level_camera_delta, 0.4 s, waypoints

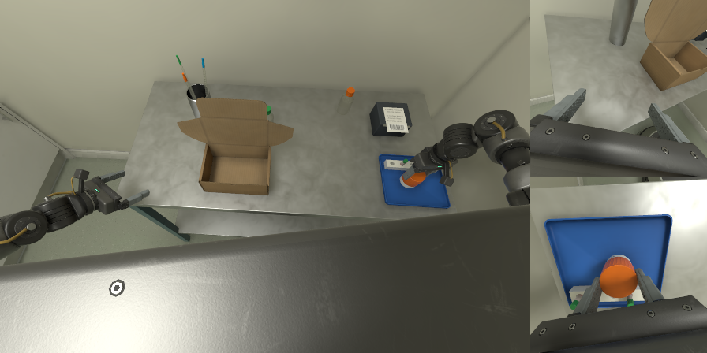R 521 761 365, 0 100 0, -99 0 -12, 57. L -420 718 311, 50 58 65, 81 -5 -58, 110. Base. Camera 819, 0 91 42, 100 0 0

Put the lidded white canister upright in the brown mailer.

R499510499499564500490 L502500501500500500500
